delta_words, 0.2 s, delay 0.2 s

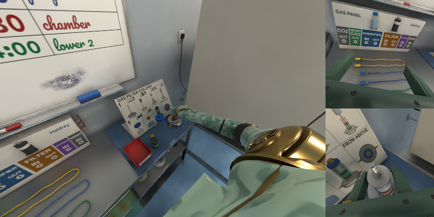R 94 533 615, -14 60 79, 99 0 17, 49. L -514 446 -83, -47 31 82, 87 0 50, 110. Base. Head -37 40. Camera 658, 0 64 77, 100 0 0

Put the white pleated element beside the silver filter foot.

R up 1 close 12 B500500500
